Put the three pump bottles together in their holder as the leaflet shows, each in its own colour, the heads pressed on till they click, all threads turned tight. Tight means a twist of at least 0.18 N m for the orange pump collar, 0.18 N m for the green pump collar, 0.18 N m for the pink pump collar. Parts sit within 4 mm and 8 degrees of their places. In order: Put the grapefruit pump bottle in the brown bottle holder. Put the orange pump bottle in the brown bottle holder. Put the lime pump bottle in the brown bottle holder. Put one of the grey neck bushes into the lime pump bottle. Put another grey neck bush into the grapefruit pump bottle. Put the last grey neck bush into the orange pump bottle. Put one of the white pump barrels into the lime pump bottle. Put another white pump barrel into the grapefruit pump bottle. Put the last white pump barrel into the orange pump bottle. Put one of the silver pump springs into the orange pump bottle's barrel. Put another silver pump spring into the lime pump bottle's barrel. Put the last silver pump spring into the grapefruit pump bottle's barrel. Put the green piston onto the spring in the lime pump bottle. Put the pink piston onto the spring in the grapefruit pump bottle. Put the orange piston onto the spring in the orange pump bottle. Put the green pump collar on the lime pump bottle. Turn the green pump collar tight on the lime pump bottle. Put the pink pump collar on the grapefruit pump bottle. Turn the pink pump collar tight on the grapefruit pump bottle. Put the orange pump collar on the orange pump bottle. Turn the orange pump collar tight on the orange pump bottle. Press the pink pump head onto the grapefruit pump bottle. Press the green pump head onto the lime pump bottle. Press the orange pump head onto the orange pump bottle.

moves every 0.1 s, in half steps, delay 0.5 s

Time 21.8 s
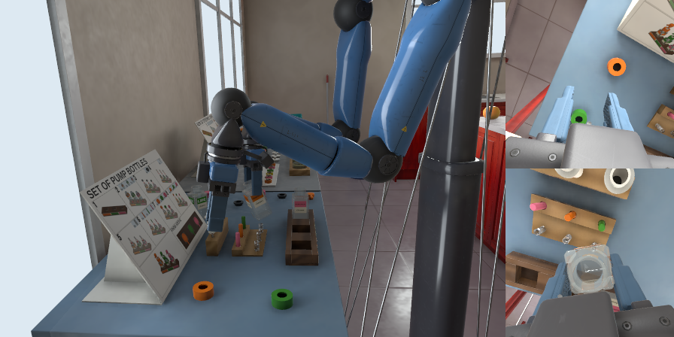C514 R499592520498599488459510591051e573555551 L479576427479598497483500599040e564549441

R571518440486448519500
R551516460488464513500
R529512479493480507500
R511508493498492504500
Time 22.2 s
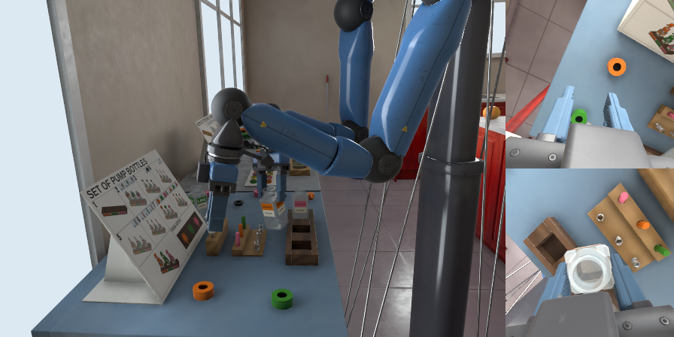C514 R516592498497596472412510546051e584555557 L479576427479598497483500599040e564549441

R504504500
hold
hold
hold
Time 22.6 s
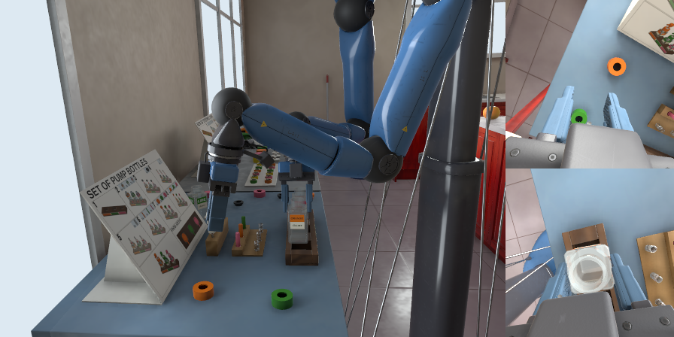C514 R529595486496593463401501512051e588554562 L479576427479598497483500599040e564549441

R500502500
R500506498
R500508498
R500508500
R500510502
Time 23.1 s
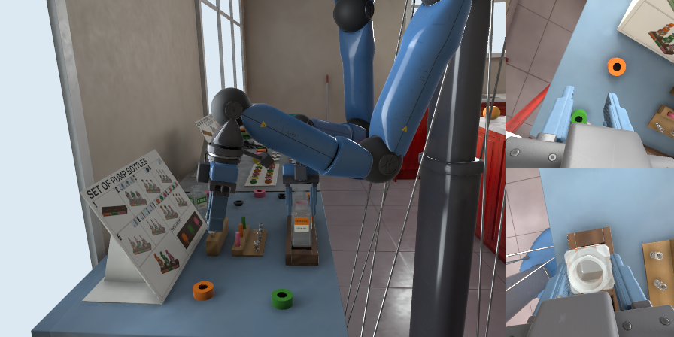C514 R530596485496593463401500511051e588554563 L479576427479598497483500599040e564549441

R500512502
R500498500
hold
hold
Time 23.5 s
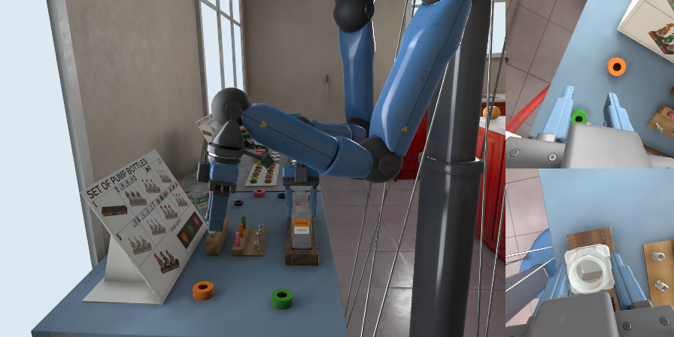C514 R530598485496593462401500511051e588554563 L479576427479598497483500599040e564549441

hold
hold
hold
R502496500
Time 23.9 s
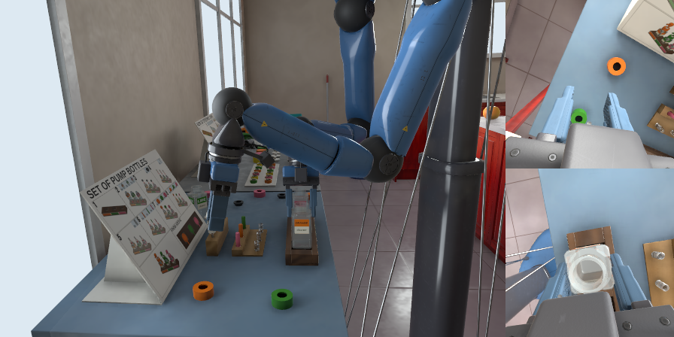C514 R530598485496593463401500511051e588554563 L479576427479598497483500599040e564549441

R502494500
R500496500
hold
hold
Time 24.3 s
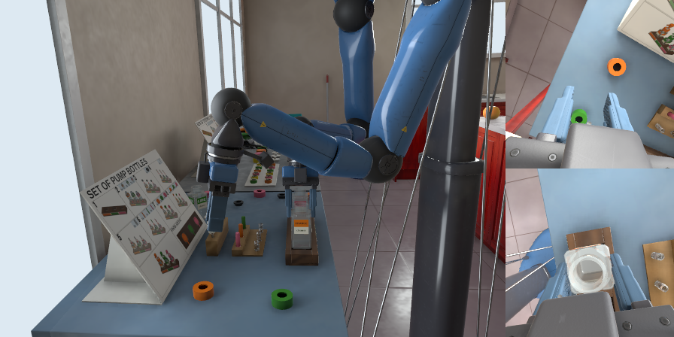C514 R529598485496593463401500511051e588554563 L479576427479598497483500599040e564549441

hold
hold
hold
R500500502
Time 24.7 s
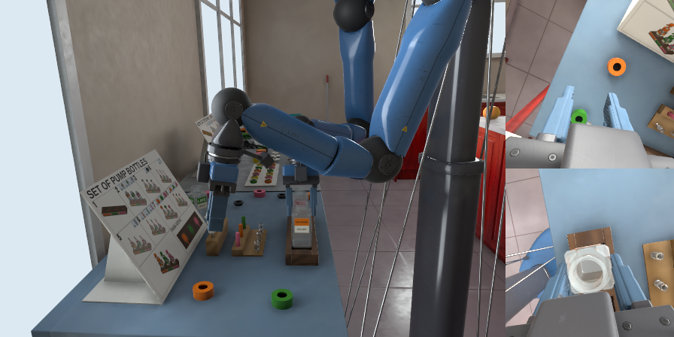C514 R530597485496593463401500511051e588554563 L479576427479598497483500599040e564549441

R500504502
R500508500
R500510500
R500508500
R502508500
R502508500
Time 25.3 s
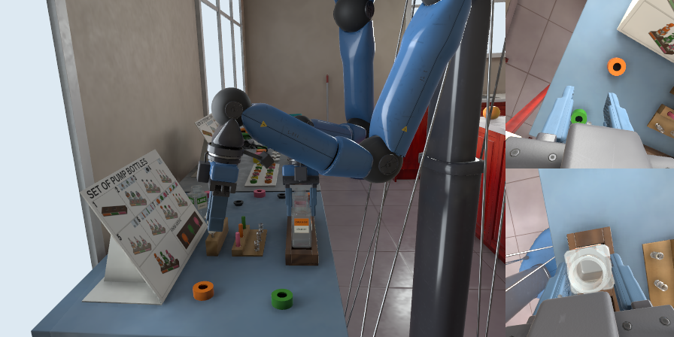C514 R529597485496593463401500511051e588554563 L479576427479598497483500599040e564549441

R500510500
R500510500
R500508500
R500508500
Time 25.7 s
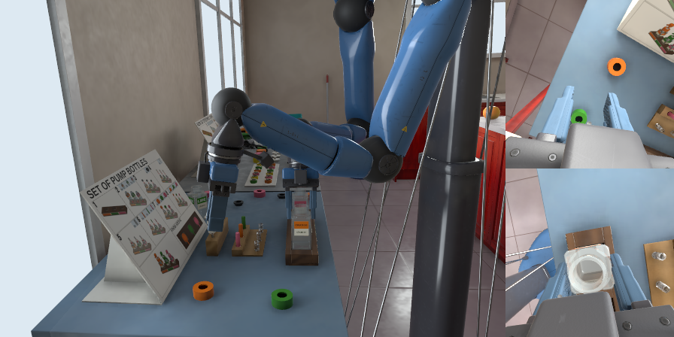C514 R530600485496593463401500511051e588554563 L479576427479598497483500599040e564549441

R500508500
R500508500
R500508500
R500506500500500500512
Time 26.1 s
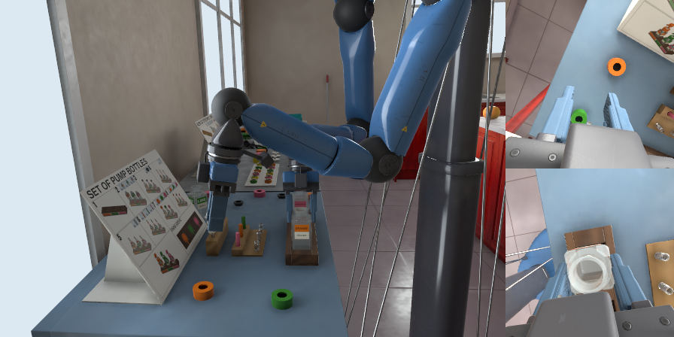C514 R530602485496593463401500511051e589554563 L479576427479598497483500599040e564549441

hold
hold
hold
hold
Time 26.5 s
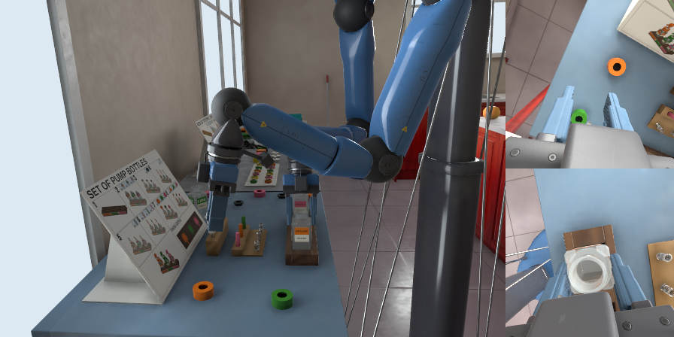C514 R530604485496593463401500511051e589554563 L479576427479598497483500599040e564549441

hold
hold
hold
R500488500
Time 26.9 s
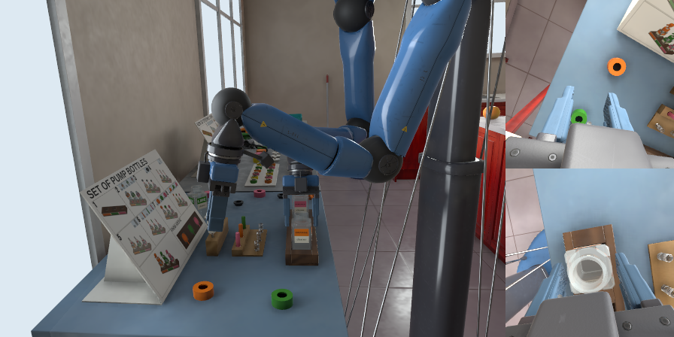C514 R530604485496593463401500511063e589554563 L479576427479598497483500599040e564549441

R500472502
R495452506502502500500
R486438515502506498511
R466444534502510496500
R448460552504516496500
R432480569506522497500
R420498581507524495500
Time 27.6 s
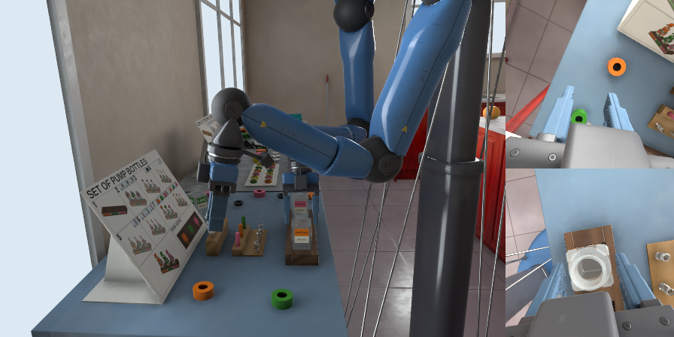C514 R529600486496593463401500511063e588554563 L479576427479598497483500599040e564549441

R416506585507526495500
R416506587508528497500
R416506587508526497500
R416506587506526497500
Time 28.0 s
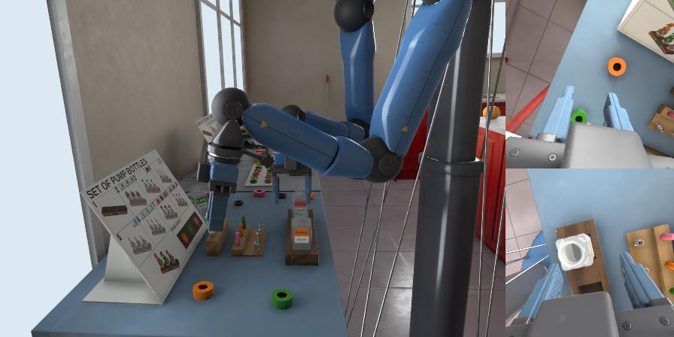C514 R520589495494594466402502521074e587555559 L479576427479598497483500599040e564549441

R416506585506528499500
R414506585508528499500
R414508587508528499500
R416508587506528499500
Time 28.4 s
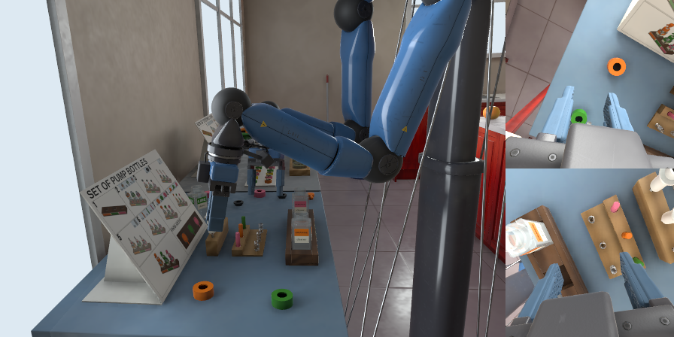C514 R502590514492595471408504540074e579555553 L479576427479598497483500599040e564549441

R416506587506528501500
R416504585506526501500
R420506581506526501500
R427506576504524500500
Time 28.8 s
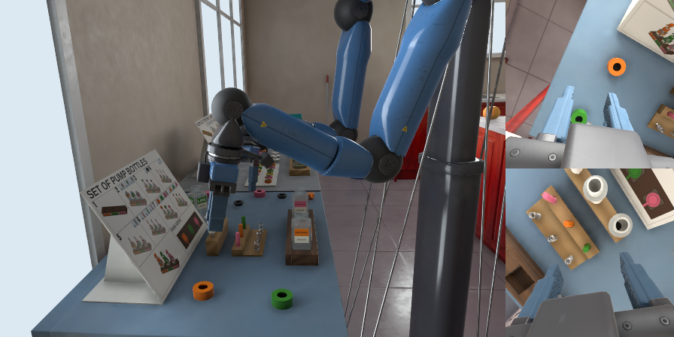C514 R483591533488597478419504558074e565554552 L479576427479598497483500599040e564549441

R443504558504518500500
R464502536504512502500
R484500516502506502500
hold
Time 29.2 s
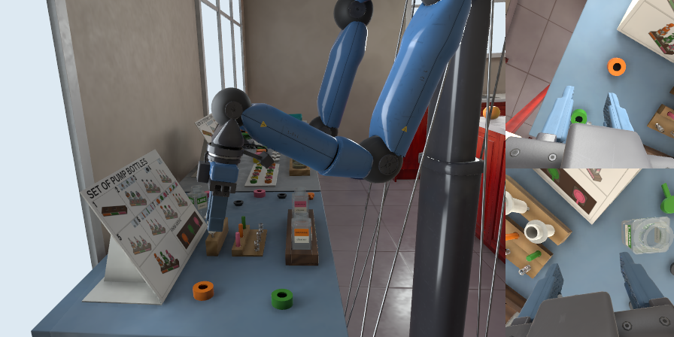C514 R465592551485598484432502573074e550551556 L479576427479598497483500599040e564549441

hold
hold
R498508498
R494516497500498500500
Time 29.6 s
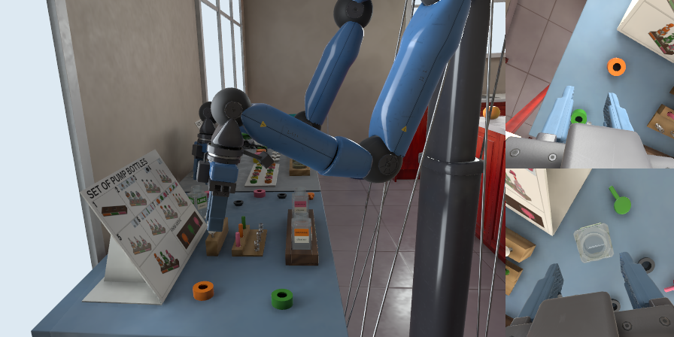C514 R455593562484598487441500581074e543548558 L479576427479598497483500599040e564549441

R491528495500494500500
R487538492500492500500
R485544490500492500500
R487540490500492500466
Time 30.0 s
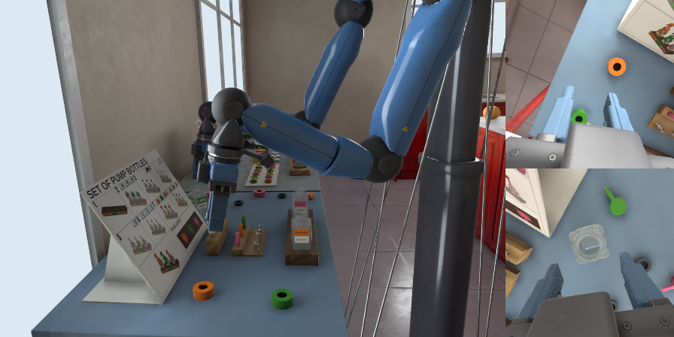C514 R454593562483598488442500581074e542548558 L479576427479598497483500599040e564549441

R491530493500494500500
R494518495500496500500
R498508498
hold
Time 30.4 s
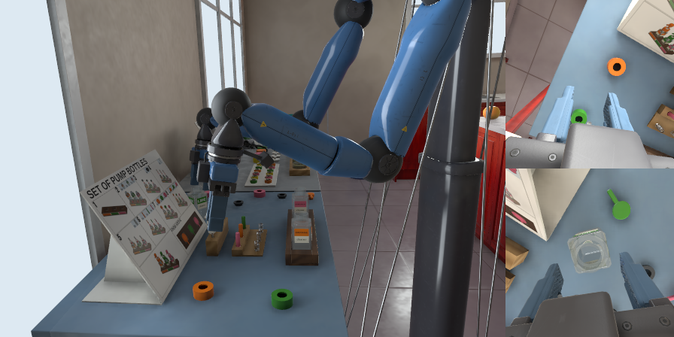C514 R452601561484598487438500578074e540547558 L479576427479598497483500599040e564549441

hold
hold
hold
hold
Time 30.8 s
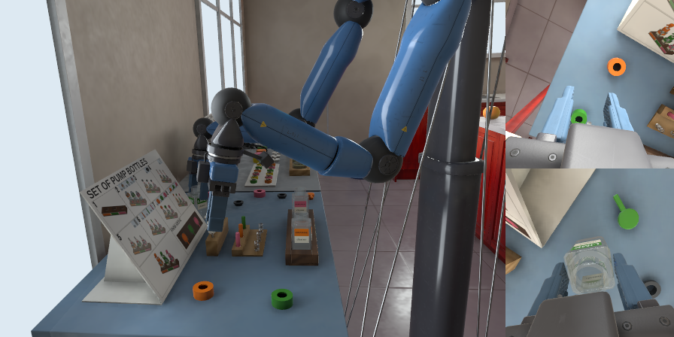C514 R450606560485598486435501576052e538546558 L479576427479598497483500599040e564549441

R504492496
R515482492500504500500
R535470480500510500500
R556464466500516500500
R575462456502522498500
R589464448500524498500
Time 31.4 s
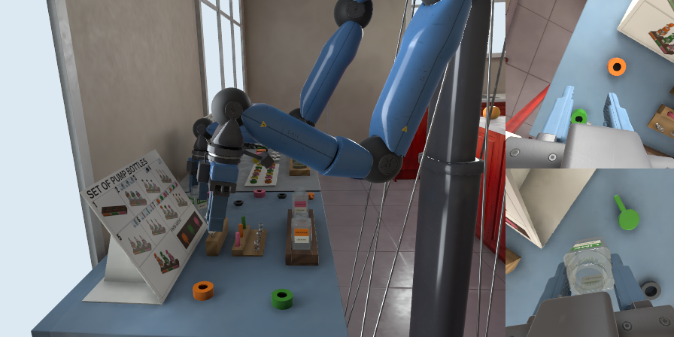C514 R450606560485598486435500576051e538546558 L479576427479598497483500599040e564549441

R593466444500526498500
R593468446500526498500
R593468446500526498500
R593470446500528498500
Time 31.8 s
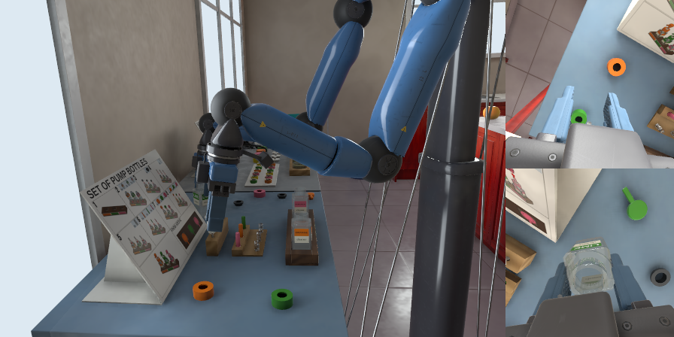C514 R459600554483598488442500582051e551551555 L479576427479598497483500599040e564549441

R595478444498528500500
R597490445498526500500
R597506445500526500500
R595518444500528500500
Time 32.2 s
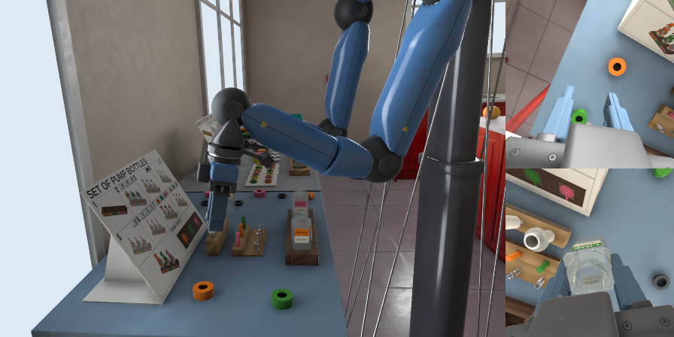C514 R480592542482598493460499592051e569555552 L479576427479598497483500599040e564549441

R595522444498528500500
R595524446498526500500
R588526450498524500500
R578526455498522500500
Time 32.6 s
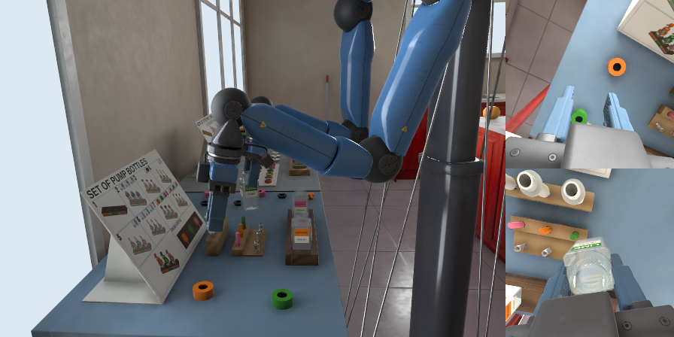C514 R501588530481598497480499598051e586555556 L479576427479598497483500599040e564549441

R556520466498516500500
R533514480498510500500
R515508490
hold
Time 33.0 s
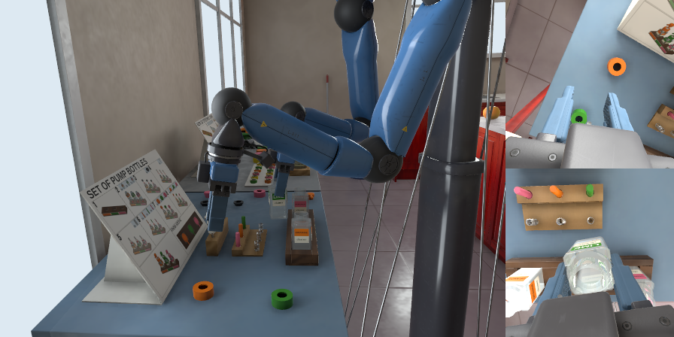C514 R522593518479598501500499600051e594553568 L479576427479598497483500599040e564549441

hold
hold
R500502500
R500504500
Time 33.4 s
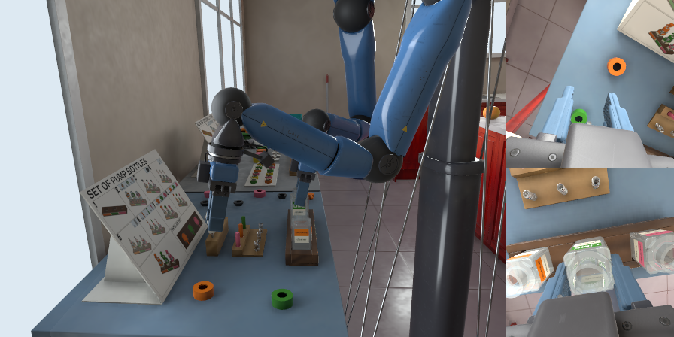C514 R532597512479598503511500599051e593552572 L479576427479598497483500599040e564549441

R500506500
R500508500
R500510500
R502510502
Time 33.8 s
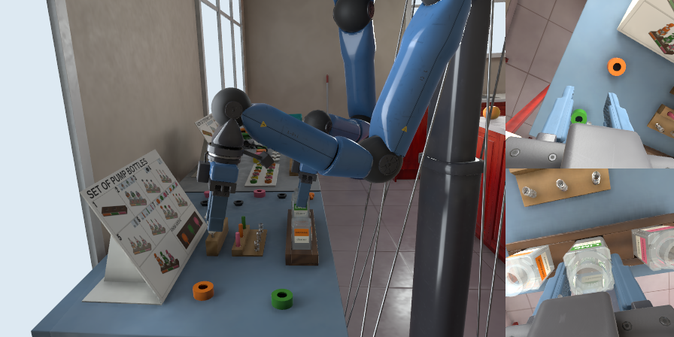C514 R532598512479598502511500599051e593552572 L479576427479598497483500599040e564549441

R502510502
R500510500
R500510500
R500508500
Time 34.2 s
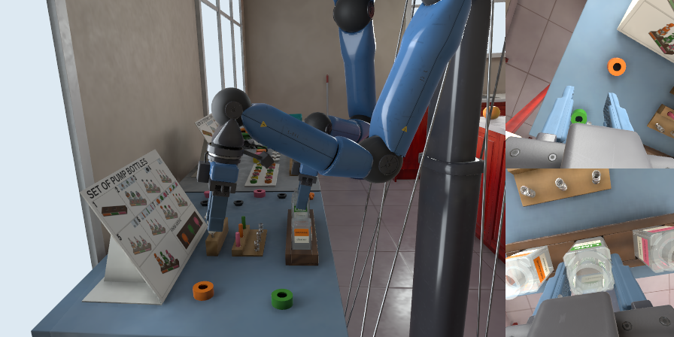C514 R532599511479598502511500599051e593552572 L479576427479598497483500599040e564549441

R500508500
R500510500
R500510500
R500510500
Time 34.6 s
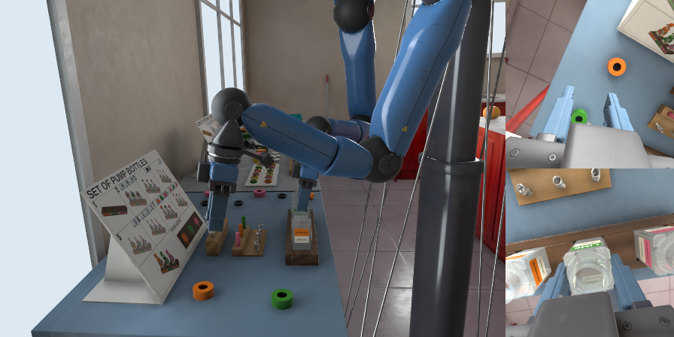C514 R532602512479598502511500599051e594552573 L479576427479598497483500599040e564549441

R500508500500500500512
hold
hold
hold
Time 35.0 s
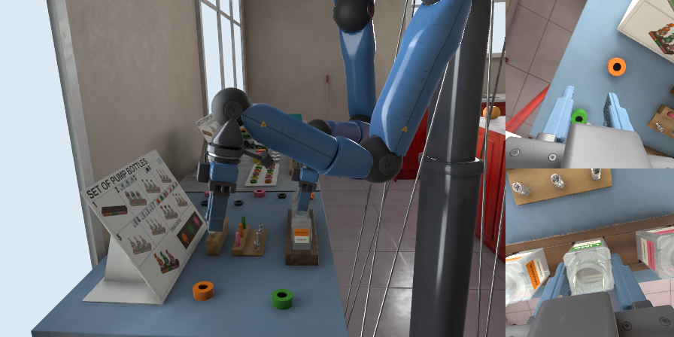C514 R532604512479598502511500599051e594552573 L479576427479598497483500599040e564549441

hold
hold
hold
hold
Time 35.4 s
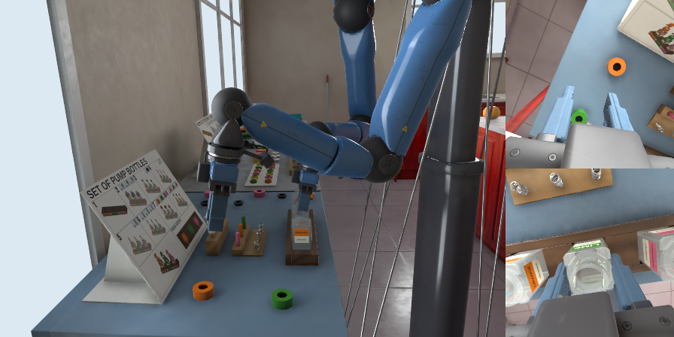C514 R532605512479598502511500599052e594552573 L479576427479598497483500599040e564549441

R502486500
R500472500
R496452504
R489438511500502500500
R473442527500504500500
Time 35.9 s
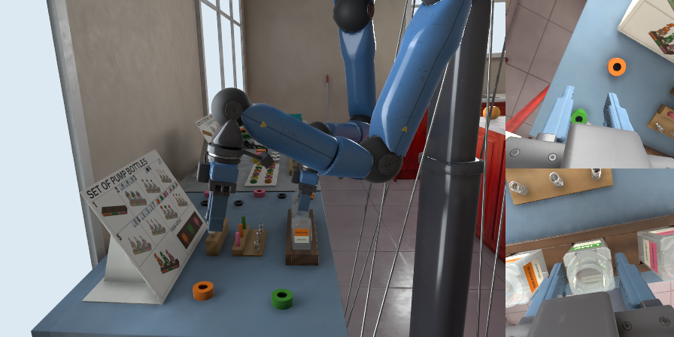C514 R532605512479598502511500599063e594552573 L479576427479598497483500599040e564549441

R454458547500504500493
R436484563500506500500
R425508574502508500500
R420522579502508500500
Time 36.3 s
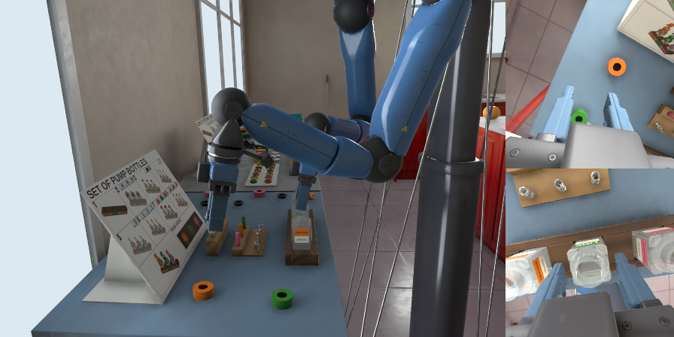C514 R531595513479598502512500599063e594552572 L479576427479598497483500599040e564549441

R420526581502508500500
R418526583502508502500
R418526583502508502500
R418526581502508502500
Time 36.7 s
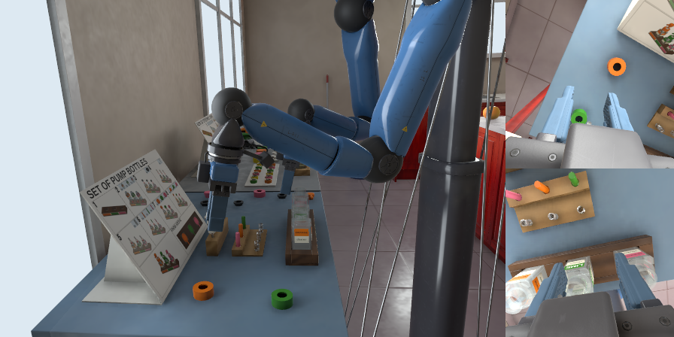C514 R520590524480598502515501599061e596552567 L479576427479598497483500599040e564549441

R418526581502506502500
R418528581502506500500
R418528581502508500500
R418526583502508502500
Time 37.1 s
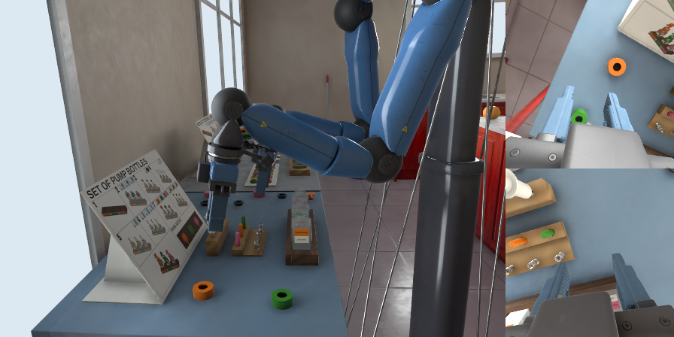C514 R503596542480598504521500598056e592554557 L479576427479598497483500599040e564549441

R420526581502508502500
R420526581500508500500
R418526581500508500500
R421524577502508502500
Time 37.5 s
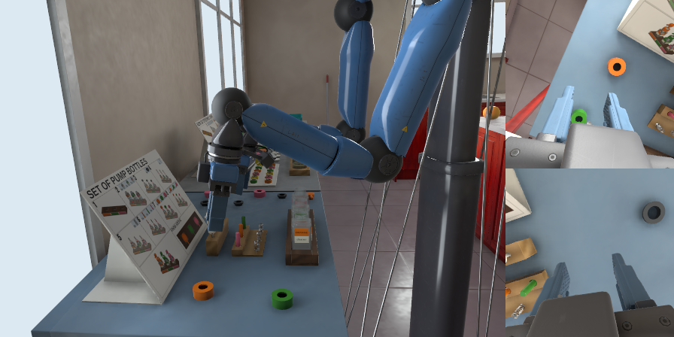C514 R483603562481598505527500596056e573555553 L479576427479598497483500599040e564549441

R430522570502506502500
R448516552502504500500
R468508533502504500500
R486504515
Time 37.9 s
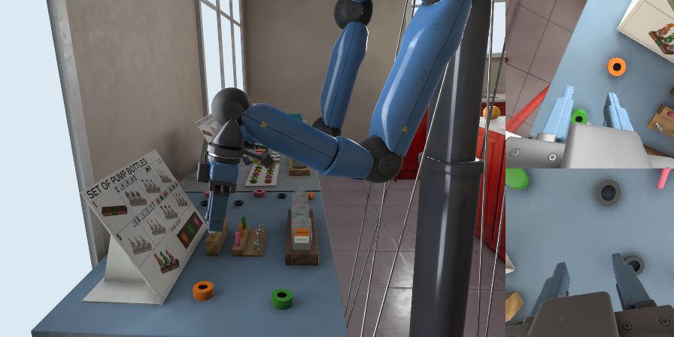C514 R465609580481598506533500595056e554552559 L479576427479598497483500599040e564549441

R496500504
R500498500500500502500
hold
R500502500
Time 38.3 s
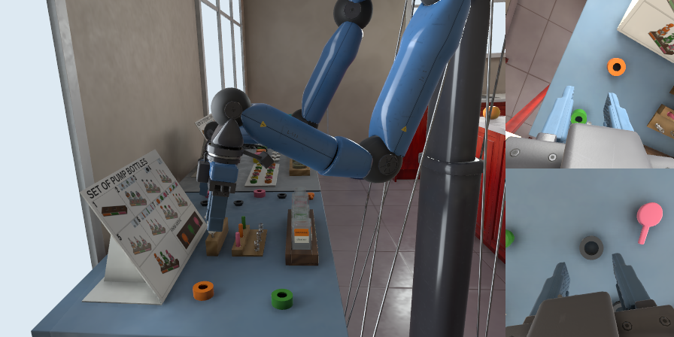C514 R453613592481598508536500593056e540546565 L479576427479598497483500599040e564549441

R498510500
R498520500
R496534500
R496542502500500500472
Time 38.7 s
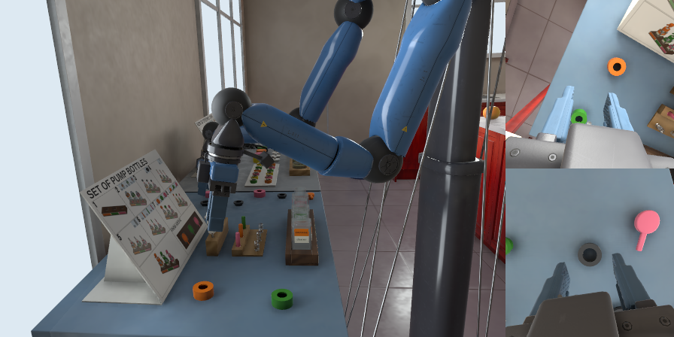C514 R453612593480598508536500593056e540546565 L479576427479598497483500599040e564549441

R496536502
R498524502
R500510500
hold
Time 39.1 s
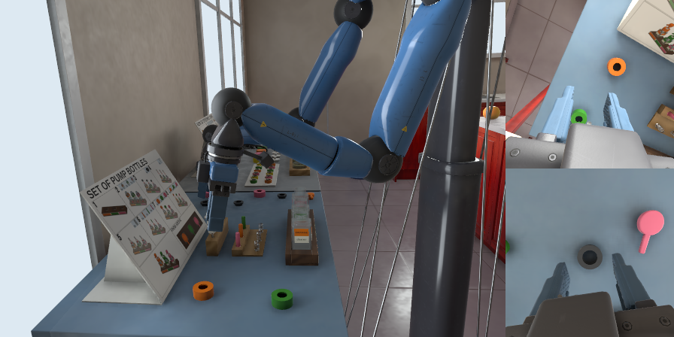C514 R452616593481598508536500593056e539546565 L479576427479598497483500599040e564549441

hold
R500500500
hold
R500500500500500500504
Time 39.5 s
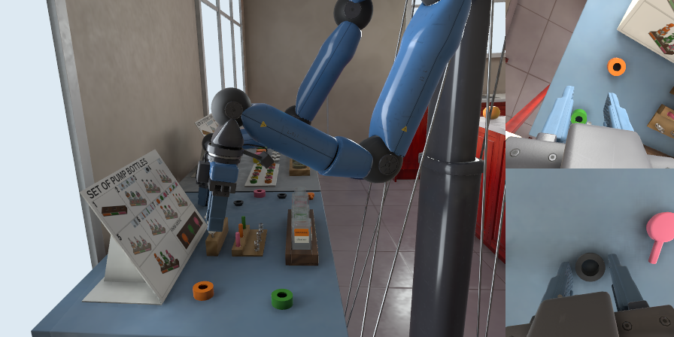C514 R451623593481598508536500593036e536544566 L479576427479598497483500599040e564549441

hold
hold
R505492489500496500500
R513484473500492500500
R526472449500486498500
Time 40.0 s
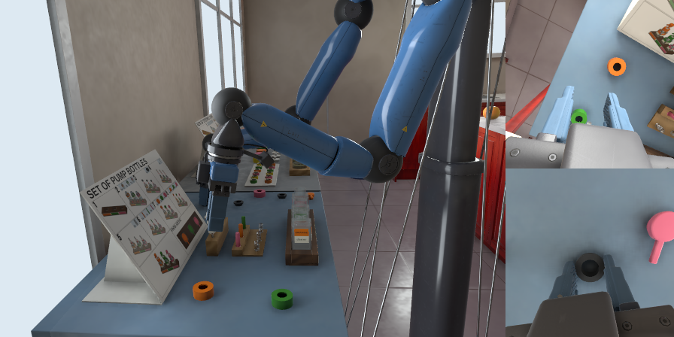C514 R451623593481598508536500593036e536544566 L479576427479598497483500599040e564549441

R539464424500478498500
R549460409500474498500
R552458401498472496500
R552458399498472496500
R552460399498472498500
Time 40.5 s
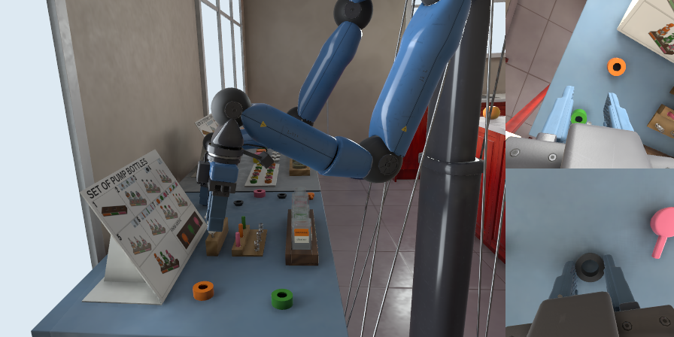C514 R453621589480598507532500595036e542547563 L479576427479598497483500599040e564549441

R552460399498470498500
R552460399498470498500
R552460399498470500500
R552462397498470500500
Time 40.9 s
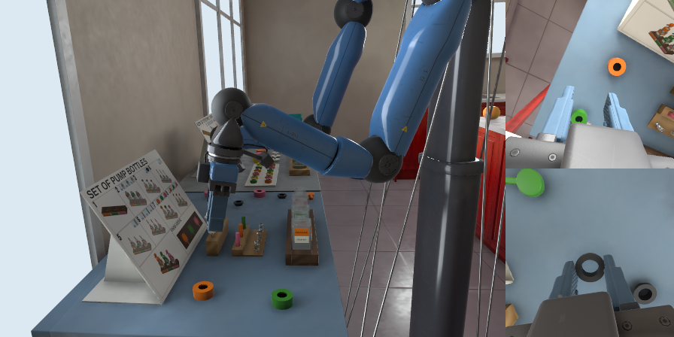C514 R462613571481598504516499599036e552552557 L479576427479598497483500599040e564549441

R552468395498470498500
R552474393498470498500
R554478393498470500500
R554480393498470500500
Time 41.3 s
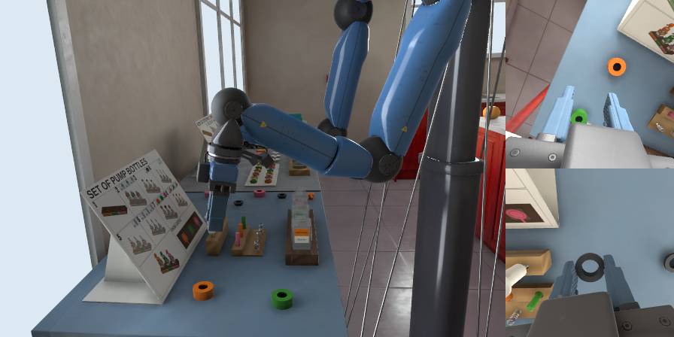C514 R475602546482598499491499600036e566555552 L479576427479598497483500599040e564549441

R554480393498468500500
R554480395498468502500
R552480399496472502500
R547482407496474502500
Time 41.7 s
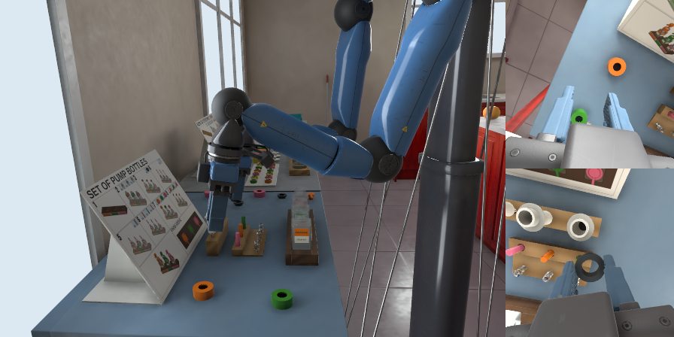C514 R485596526482598495471499596036e571555551 L479576427479598497483500599040e564549441

R534486427498480500500
R521492454498486500500
R511496477
R503498492500498500500
